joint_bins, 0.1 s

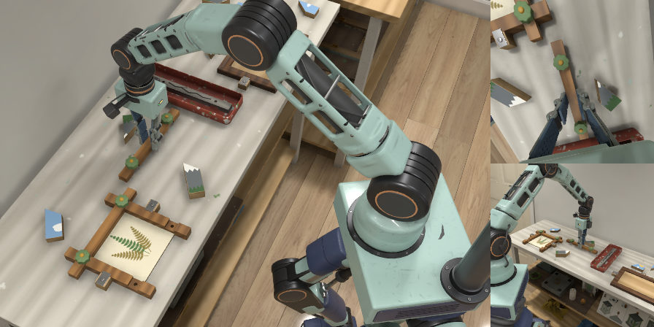R joints 32 47 -9 84 9 50 -99, 479 -351 835, 0 1 -100, 81 -58 -1, 21. Torso joints 319. Base. Camera 401 525 1930, -10 -58 -81, -99 14 2

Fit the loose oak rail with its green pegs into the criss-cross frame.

126 124 128 130 127 131 130 0 128 128 128 128
